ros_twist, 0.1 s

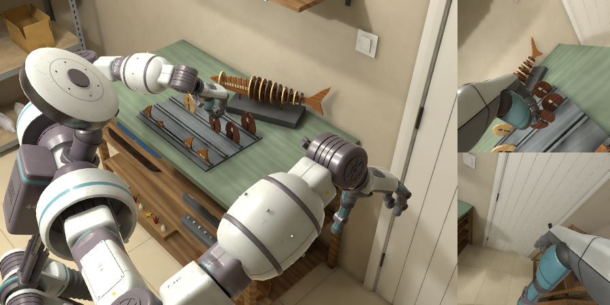R 616 -560 516, 0 0 -100, 100 0 0, 119, tips 21 -14 152, 30 130 154, 6 130 155. L 643 364 162, 2 19 -98, -99 -15 -5, 0, tips 22 -48 154, 30 -69 155, 6 -68 155. Base. Camera 57 -1144 1360, 29 70 -65, 91 -41 -3

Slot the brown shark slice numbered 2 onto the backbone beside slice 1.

right_twist: {linear: {x: 0.000, y: 0.000, z: 0.000}, angular: {x: 0.00, y: 0.00, z: 0.00}}
right_gripper: {position: 0.119}
right_thumb: {thumb_x: 0.000, thumb_y: 0.000, thumb_z: 0.000}
right_index: {index_x: 0.000, index_y: 0.000, index_z: 0.000}
right_middle: {middle_x: 0.000, middle_y: 0.000, middle_z: 0.000}
left_twist: {linear: {x: 0.046, y: 0.151, z: 0.113}, angular: {x: 0.07, y: -0.01, z: -0.64}}
left_gripper: {position: 0.000}
left_thumb: {thumb_x: 0.000, thumb_y: 0.000, thumb_z: 0.000}
left_index: {index_x: 0.000, index_y: 0.000, index_z: 0.000}
left_middle: {middle_x: 0.000, middle_y: 0.000, middle_z: 0.000}
cmd_vel: {linear: {x: 0.000, y: 0.000}, angular: {z: 0.00}}
